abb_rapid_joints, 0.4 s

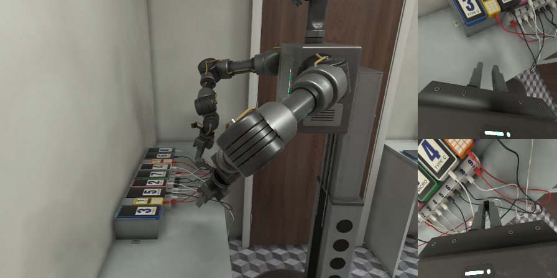R joints 84 21 -122 111 -69 -35 26, 476 -219 933, 31 -16 -94, -43 -90 1, 11. L joints 75 54 -123 130 -14 -46 -86, 421 224 964, 47 -33 -82, -57 -82 0, 22. Torso joints 894. Base. Camera 346 1080 1502, 6 -94 -34, -100 -6 0
T_ROB_R: MoveAbsJ [83.8,21.5,-121.9,110.8,-69.2,-35.2,26.3], vmax, fine, tool0;
T_ROB_R: g_MoveTo 10.8;
T_ROB_L: MoveAbsJ [75.2,54.3,-122.8,129.9,-14.3,-46.0,-85.9], vmax, fine, tool0;
T_ROB_L: g_MoveTo 21.8;
Set_torso [893.9];
Set_base [0.0,0.0,0.0];

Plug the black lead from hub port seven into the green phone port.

T_ROB_R: MoveAbsJ [80.4,14.9,-119.5,97.7,-57.3,-33.3,-5.5], vmax, fine, tool0;
T_ROB_R: g_MoveTo 0.0;
T_ROB_L: MoveAbsJ [75.0,54.3,-122.8,129.7,-14.0,-45.9,-86.3], vmax, fine, tool0;
Set_torso [895.1];
